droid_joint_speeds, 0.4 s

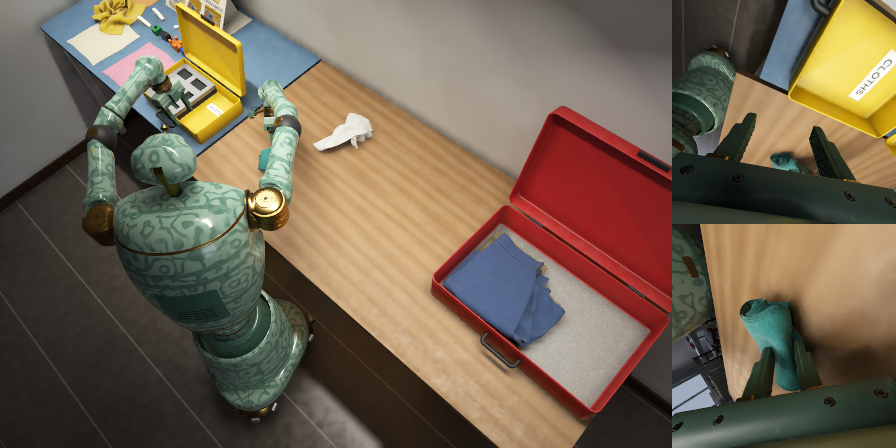R joints 105 14 -123 39 -103 146 -123, 542 -210 36, -72 5 -69, 69 -6 -72, 25. L joints 110 15 -79 53 145 -125 -41, 635 102 170, -15 -22 -96, 82 -57 0, 66. Torso joints 191. Base. Camera -707 -496 1533, 52 5 -86, -6 -99 -9

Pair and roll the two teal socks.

[0.05, 0.06, 0.12, 0.09, 0.00, -0.18, 0.19, 0.67, 0.00, 0.00, 0.00, 0.00, 0.00, 0.00, 0.00, 0.40, 0.000, 0.000, 0.000, 0.000]
